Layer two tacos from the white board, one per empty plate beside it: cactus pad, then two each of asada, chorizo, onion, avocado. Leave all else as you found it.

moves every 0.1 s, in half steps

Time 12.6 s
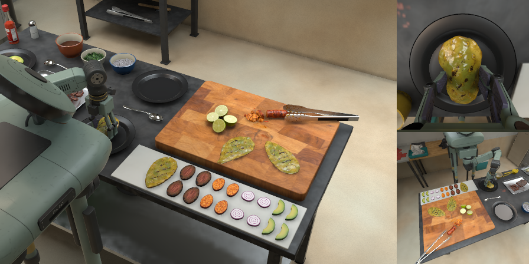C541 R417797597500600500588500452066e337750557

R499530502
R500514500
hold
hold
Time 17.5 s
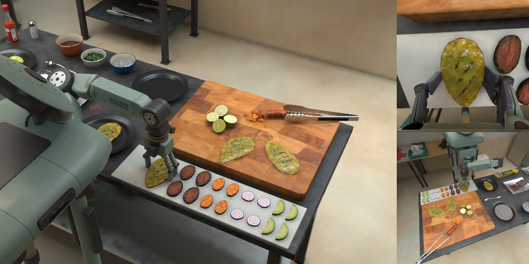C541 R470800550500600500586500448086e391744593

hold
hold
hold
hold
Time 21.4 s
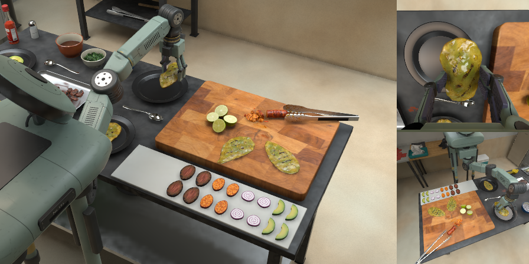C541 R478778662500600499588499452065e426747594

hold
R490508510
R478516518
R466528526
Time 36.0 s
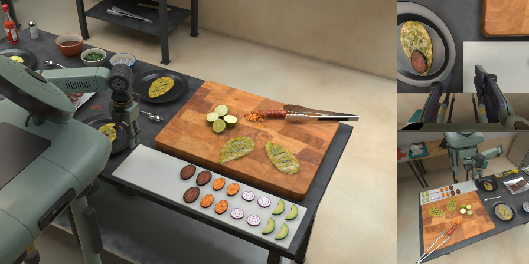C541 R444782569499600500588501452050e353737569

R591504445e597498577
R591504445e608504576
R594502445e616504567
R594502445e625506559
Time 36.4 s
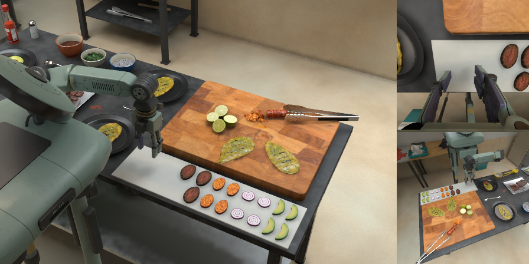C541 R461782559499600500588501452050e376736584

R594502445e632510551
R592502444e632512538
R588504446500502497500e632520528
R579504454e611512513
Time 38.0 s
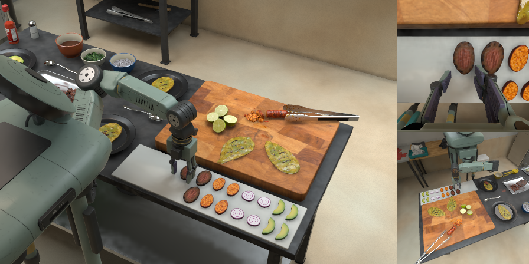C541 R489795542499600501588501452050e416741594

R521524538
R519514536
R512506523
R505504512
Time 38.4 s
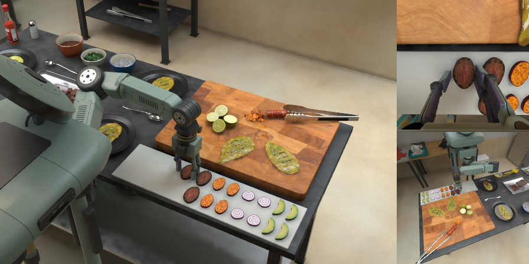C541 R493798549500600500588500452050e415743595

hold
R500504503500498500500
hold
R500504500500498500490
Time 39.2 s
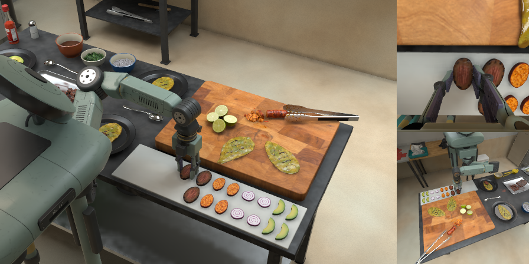C541 R493798550500600500588500453040e415743595

hold
hold
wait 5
R500484500
R499460502
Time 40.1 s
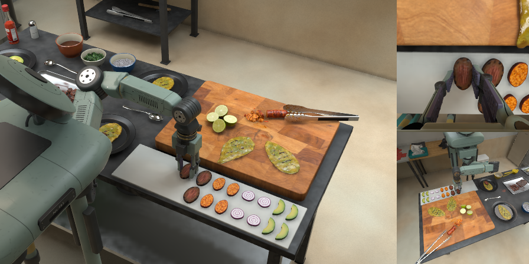C541 R493797550500600500588500453038e415743595

R489430507e485480493
R473414517e471480492
R450424536e441490496
R427446551e418506500
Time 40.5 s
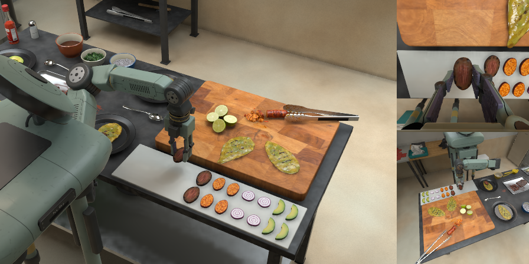C541 R486781555500600500588500453038e408739593

R411470564
R407488566
R406498568500502503500e389522484
R403500568e382508468
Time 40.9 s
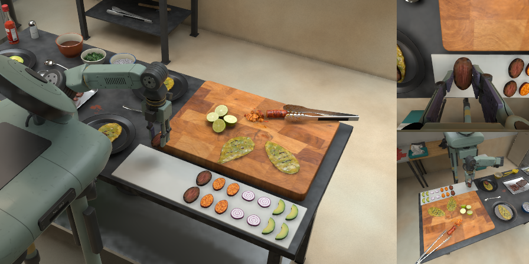C541 R469778567501600500588499453038e386745592

R404500566e380494451
R407500566e391502450
R410500566e402498443
R412500563e417506447
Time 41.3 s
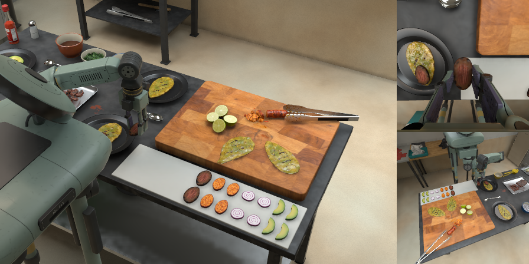C541 R449778581500600500588500452038e363745581

R426500553e436500452
R444500540e452492458
R471500520e476486473
hold
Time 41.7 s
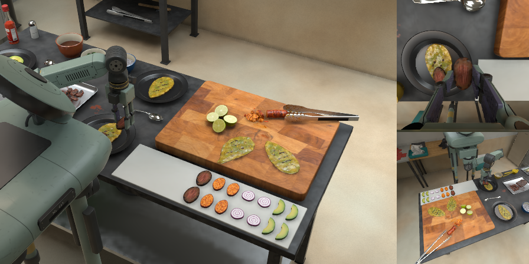C541 R437778589500600500588500452038e353744573

hold
hold
R491508511
R478516523
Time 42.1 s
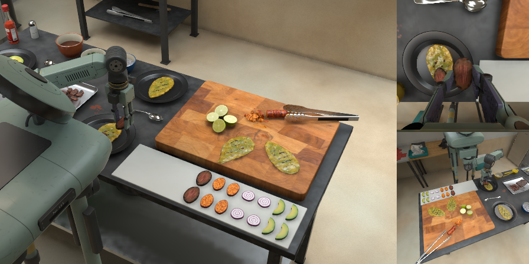C541 R436779591499600500588500452038e353744573

R467524535e473502476
R459530544e467500468
R451540550e469514475
R453548552e470536486
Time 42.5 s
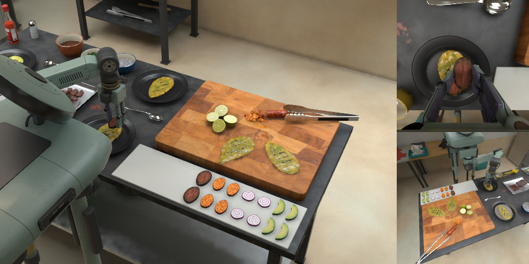C541 R427786600500600500588500452038e347747568

R461552541e475530487
R474550525e482502480
R488542511e488490483
R496532505e494498492
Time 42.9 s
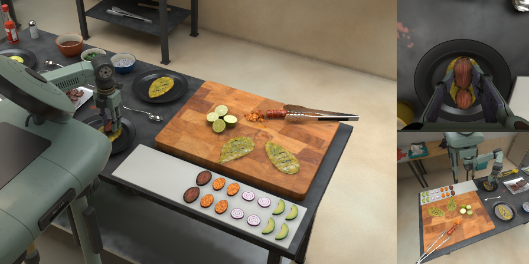C541 R422796605500600500588500452038e343749565

R500518500
hold
hold
R500500500500500500512
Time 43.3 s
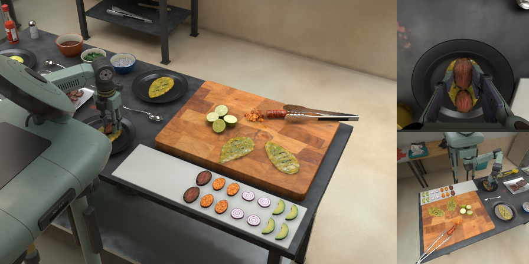C541 R422797605500600500588500452038e343750565

hold
hold
hold
hold
hold
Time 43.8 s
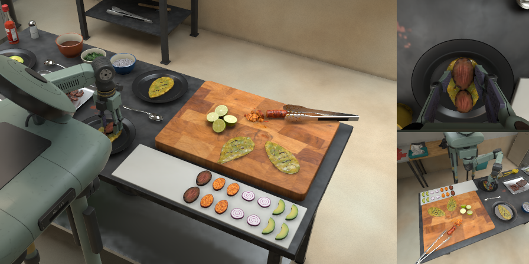C541 R422797605500600500588500452050e343750565

R500490500
R500472500
R508452491
R522436474
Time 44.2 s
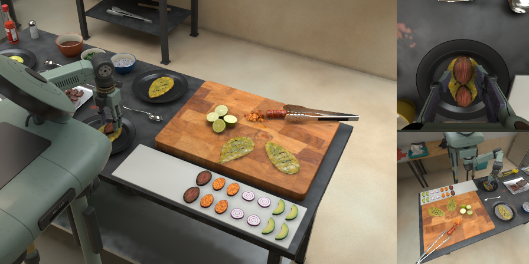C541 R423792604500600500588500452050e343747565

R539436452500498500500
R554454433500496500500
R565478421500496500500
R568494416498496499500e534482525
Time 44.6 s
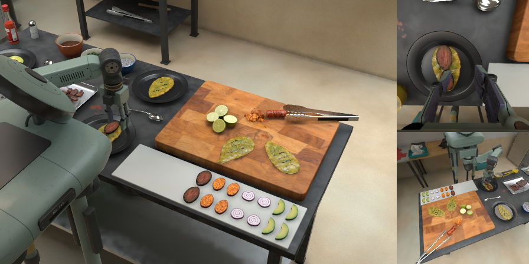C541 R433782591500600501589501454050e349738565

R570500415498496499500e541496539
R570502415498496499500e548490539
R570502415498496499500e559496548
R570502415498496499500e571504558
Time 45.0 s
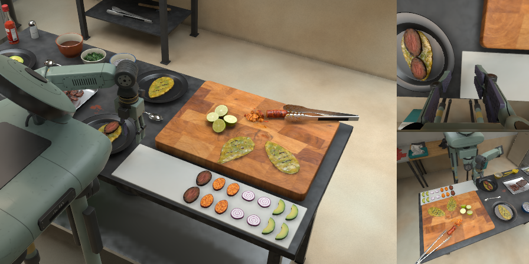C541 R448782574500600501590501457050e359736573

R568504416498496499500e581504559
R570502415498496499500e595502557
R570502415498496499500e606502553
R570502415498496499500e613500546
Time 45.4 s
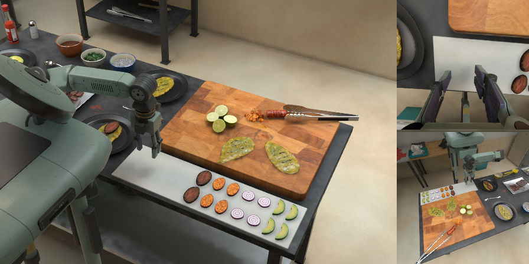C541 R461782558500600501591501459050e379736585

R570502415498496499500e625506540
R571502413498496499500e637512535
R570504415498496499500e642514523
R570502415498496499500e640508509
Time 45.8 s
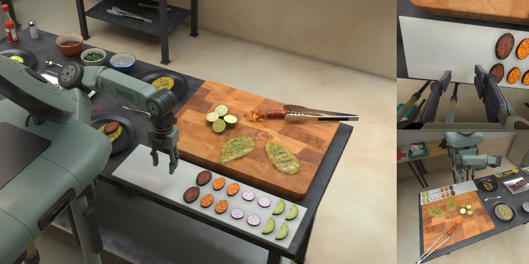C541 R475782540500600501592500462050e407737592

R567502418498496499500e635510497
R567502418498496499500e628504483
R558502429498496499500e609508478
R548500441e587508479
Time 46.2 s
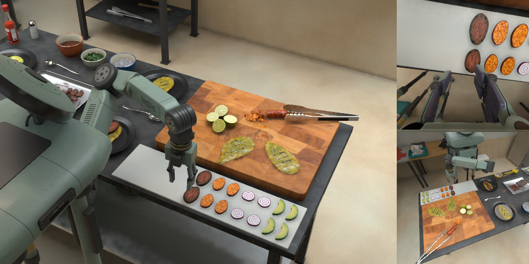C541 R491783521500600501594501465050e433737589

R530502463e554506485
R514500486
hold
hold
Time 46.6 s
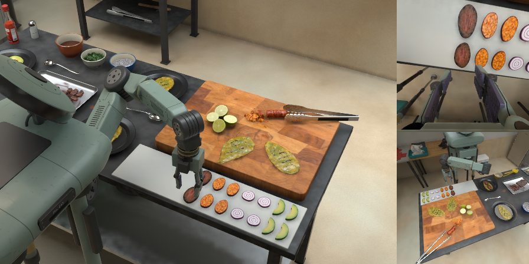C541 R495783516500600500594500465050e440738587

hold
R496518499500504500500
R492538501500506500500
R490556502500510500500
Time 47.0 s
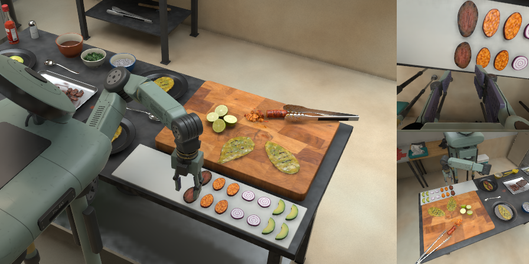C541 R494785516500600500593500464050e440740588

R493560505500512500500
R504552517500512500500
R516534531500512500500
R518520535500510500500e491530514
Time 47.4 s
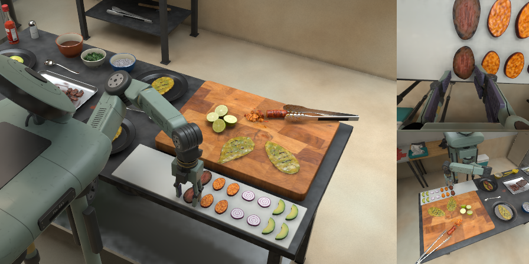C541 R495797520500600500589500455050e439746591

R514510530500506500500
R510504516
hold
hold
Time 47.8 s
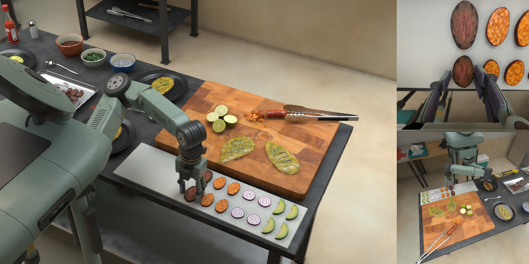C541 R497798524500600500588500453050e438749592

hold
R500502500500500500490
hold
hold
hold
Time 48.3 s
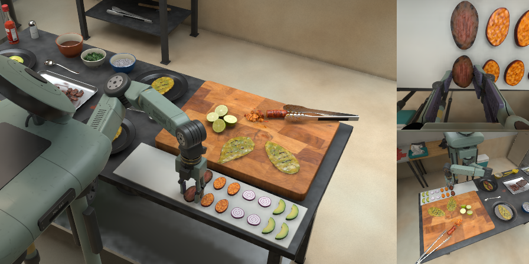C541 R497798524500600500588500453045e438749592

R500504500
hold
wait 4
R500484500
R500460500
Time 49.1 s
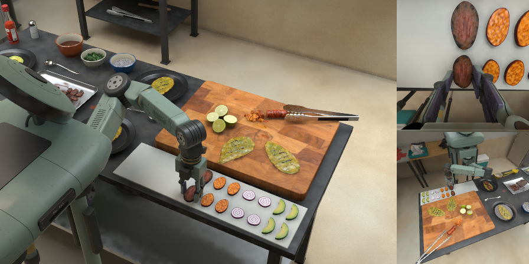C541 R497798524500600500588500453041e438748592

R499430507
R499408517
R494408542e474478500
R491422568
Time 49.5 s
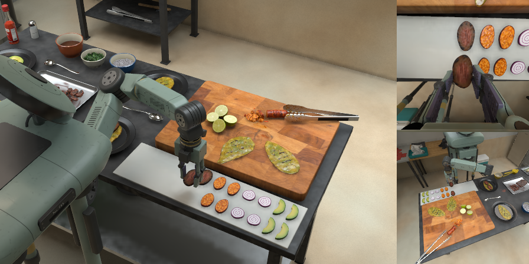C541 R496780528500600500588500453041e435742590

R488448594
R486472605e432502517
R487488611e425498513
R487496614e430502510
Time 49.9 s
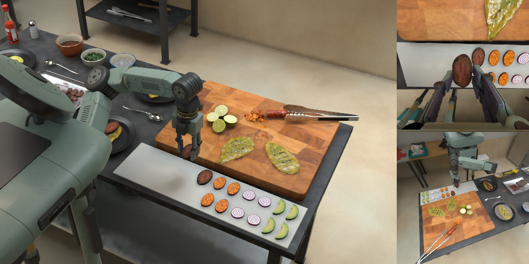C541 R494773546500600499588500453041e421743594

R487500614e431494503
R486502612e441498503
R486500612e453504503
R487502614e454492496
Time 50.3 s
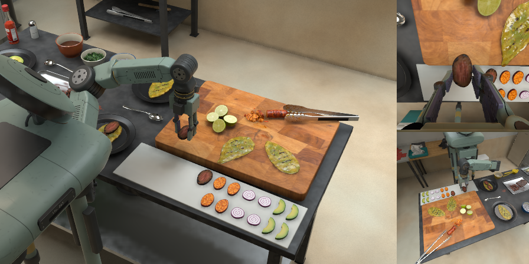C541 R491773569500600499588500453041e409743595

R486500615e461492494
R485498609
R487500614
R489502615
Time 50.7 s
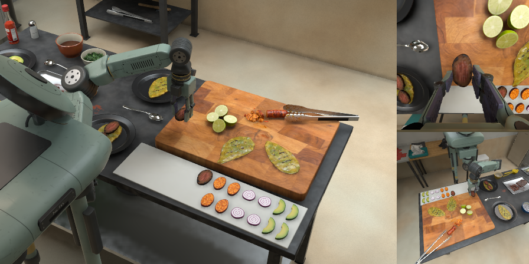C541 R488772597500600499588500453041e403744595

R487502611
R486500612e501486496
R487502614e508482494
R488502612
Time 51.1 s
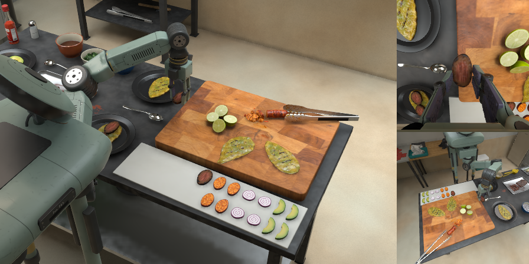C541 R485773620500600499588500453041e404742594

R490508610
R488512612
R488516609503502500500
R490518603
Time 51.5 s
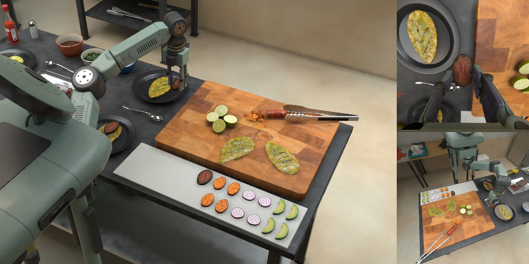C541 R482774641500600499588499453041e413744595

R493516587
R495514566
R499508533
hold
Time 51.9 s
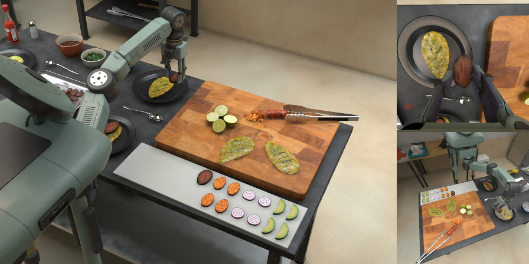C541 R480778657500600499588499452041e422746595

R503500503
hold
hold
hold
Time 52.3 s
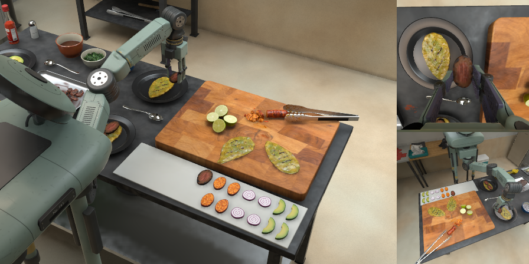C541 R480778658500600500588500452041e423746595

hold
hold
R487508503
R471516507
R450526513
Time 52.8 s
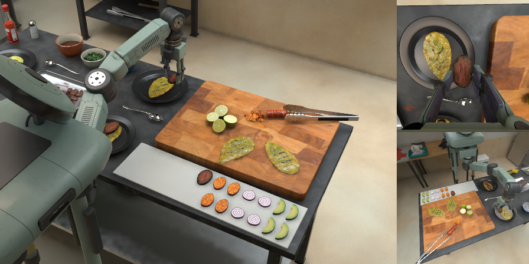C541 R478779658500600500588500452041e419747596

R440530516
R431540518
R431548518
R446552515
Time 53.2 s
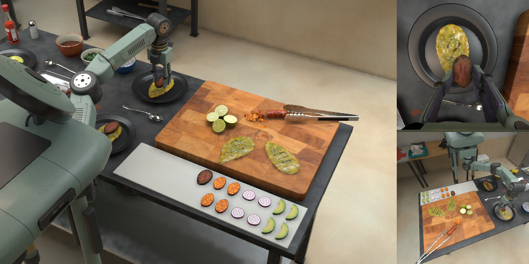C541 R464787662500600500588500452041e406751597

R463552511
R483544504
R493532502
R500516500
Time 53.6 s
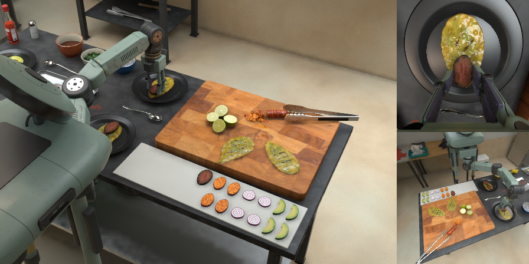C541 R459796663500600500588500452041e400756598

hold
hold
hold
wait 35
R500502500500500500510
